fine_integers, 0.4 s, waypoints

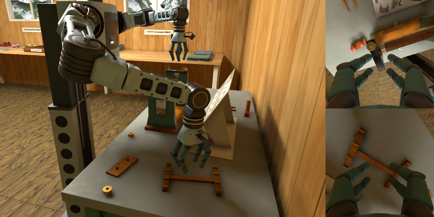R 458 -391 69, 0 0 -100, -85 -52 0, 42, tips 19 -29 131, 19 29 131, -19 29 131, -19 -30 131. L 407 259 298, -1 0 -100, -52 -85 1, 32, tips 19 24 131, 19 -24 131, -19 -23 131, -19 24 131. Base. Camera 414 -997 481, -7 93 -36, 100 8 1
45798,-39141,6897,-27372,15400,83,4162,1858,-2879,13078,1857,2903,13096,-1857,2943,13066,-1857,-2953,13058,40675,25913,29775,30184,-8549,-90,3238,1852,2415,13135,1857,-2443,13108,-1857,-2340,13107,-1857,2374,13081,0,0,0

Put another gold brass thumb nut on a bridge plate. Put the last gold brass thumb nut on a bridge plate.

45350,-39057,7164,-27343,15393,-16,4135,1858,-2870,13082,1857,2875,13103,-1857,3027,13053,-1857,-3037,13045,40136,26056,29936,30195,-8549,12,3252,1837,2469,13090,1857,-2432,13114,-1857,-2323,13132,-1857,2349,13088,-9819,1852,-1308
